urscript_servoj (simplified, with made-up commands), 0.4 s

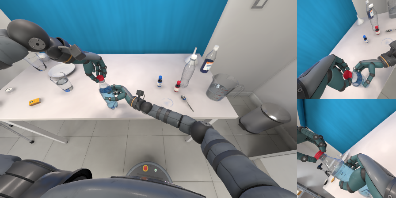R joints 52 -1 -85 64 -137 -13 -81, 428 280 127, -29 96 1, 96 29 3, 48, tips 16 15 124, 21 79 125, 4 79 125, -12 78 121, -27 76 109. L joints -26 104 40 116 93 -62 24, 427 278 241, 0 0 -100, -97 23 0, 23, tips 14 -27 124, 21 -65 125, 4 -66 125, -12 -60 122, -28 -63 109. Torso joints 657. Camera 126 14 530, 60 9 -80, 16 -99 0
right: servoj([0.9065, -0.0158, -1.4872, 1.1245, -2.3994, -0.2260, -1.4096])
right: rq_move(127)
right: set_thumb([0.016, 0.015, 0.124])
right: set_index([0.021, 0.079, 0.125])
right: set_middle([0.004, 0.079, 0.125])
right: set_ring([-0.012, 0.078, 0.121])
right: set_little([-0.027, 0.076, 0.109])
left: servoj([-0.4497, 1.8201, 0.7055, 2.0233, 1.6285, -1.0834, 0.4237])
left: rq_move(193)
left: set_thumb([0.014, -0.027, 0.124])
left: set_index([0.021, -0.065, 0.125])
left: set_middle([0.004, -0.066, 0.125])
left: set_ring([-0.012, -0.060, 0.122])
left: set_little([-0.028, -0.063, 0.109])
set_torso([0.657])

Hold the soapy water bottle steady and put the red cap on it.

right: servoj([0.9072, -0.0131, -1.4907, 1.1224, -2.4004, -0.2266, -1.4092])
right: rq_move(165)
right: set_thumb([0.013, 0.042, 0.118])
right: set_index([0.021, 0.065, 0.123])
right: set_middle([0.004, 0.071, 0.123])
right: set_ring([-0.013, 0.075, 0.121])
left: servoj([-0.6576, 1.8668, 0.8220, 1.7027, 2.1927, -1.1358, -0.6432])
left: rq_move(233)
left: set_thumb([0.016, -0.047, 0.118])
left: set_index([0.020, -0.051, 0.120])
left: set_middle([0.004, -0.057, 0.122])
left: set_ring([-0.012, -0.061, 0.122])
